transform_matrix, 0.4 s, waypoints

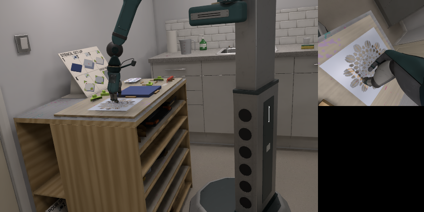R 426 407 898, 36 -43 -83, -30 79 -54, 13, tips 15 25 125, 15 63 124, 6 43 74. Base. Camera -603 1275 1227, 64 -72 -28, -76 -64 -9
matrix: -0.883 -0.297 0.364 0.426 -0.441 0.790 -0.425 0.407 -0.161 -0.536 -0.829 0.898; gripper: 0.013; thumb: 0.015 0.025 0.125; index: 0.015 0.063 0.124; middle: 0.006 0.043 0.074
base: 0.000 0.000 0.000

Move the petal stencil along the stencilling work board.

matrix: -0.885 -0.305 0.352 0.411 -0.441 0.793 -0.422 0.451 -0.151 -0.528 -0.836 0.894; gripper: 0.018; thumb: 0.016 0.025 0.124; index: 0.015 0.074 0.126
